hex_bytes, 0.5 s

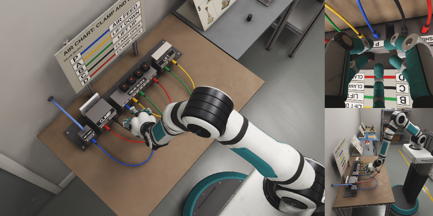R -106 1285 480, -36 75 56, -82 -54 20, 38, tips 0 -27 147, 25 -8 146, 16 22 147, -16 22 146, -26 -9 147. Base. Camera 2264, 0 93 38, 100 0 0

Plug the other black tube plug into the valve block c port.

5D04F37219AD591B4CC1D800800800800800800800800800800800800800800800800800800
